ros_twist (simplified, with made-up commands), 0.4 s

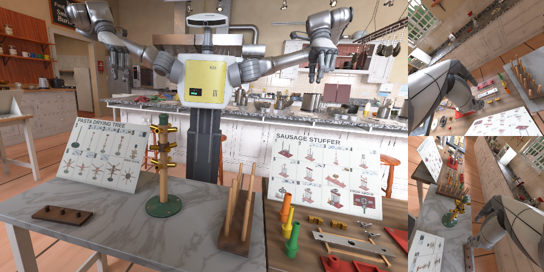R 480 -275 473, -4 -5 -100, 61 79 -6, 27, tips 14 21 134, 17 81 136, 7 47 80, -11 43 71. L 427 421 503, 0 0 -100, -100 0 0, 24, tips 14 -23 134, 17 -78 135, 7 -47 80, -11 -43 71. Base. Camera 1168 89 471, -96 -7 -27, -9 99 6

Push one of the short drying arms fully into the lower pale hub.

right_twist: {linear: {x: 0.000, y: -0.001, z: 0.000}, angular: {x: 0.00, y: 0.00, z: 0.00}}
right_gripper: {position: 0.027}
right_thumb: {thumb_x: 0.000, thumb_y: 0.000, thumb_z: 0.000}
right_index: {index_x: 0.000, index_y: 0.000, index_z: 0.000}
right_middle: {middle_x: 0.000, middle_y: 0.000, middle_z: 0.000}
right_ring: {ring_x: 0.000, ring_y: 0.000, ring_z: 0.000}
left_twist: {linear: {x: 0.000, y: -0.001, z: 0.000}, angular: {x: 0.00, y: 0.00, z: 0.00}}
left_gripper: {position: 0.024}
left_thumb: {thumb_x: 0.000, thumb_y: 0.000, thumb_z: 0.000}
left_index: {index_x: 0.000, index_y: 0.000, index_z: 0.000}
left_middle: {middle_x: 0.000, middle_y: 0.000, middle_z: 0.000}
left_ring: {ring_x: 0.000, ring_y: 0.000, ring_z: 0.000}
cmd_vel: {linear: {x: 0.000, y: 0.000}, angular: {z: -0.591}}
